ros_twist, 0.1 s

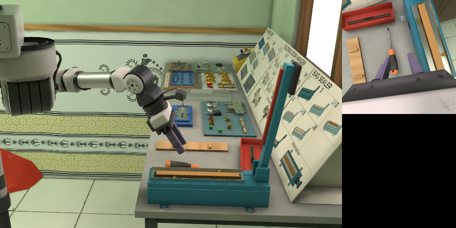R 626 93 924, 50 -19 -85, -35 -94 1, 46. Base. Camera 311 -921 1423, 25 90 -36, 96 -27 1

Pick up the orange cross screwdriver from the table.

twist: {linear: {x: -0.006, y: 0.078, z: -0.079}, angular: {x: -0.11, y: -0.33, z: 0.01}}
gripper: {position: 0.046}
cmd_vel: {linear: {x: 0.000, y: 0.000}, angular: {z: 0.00}}
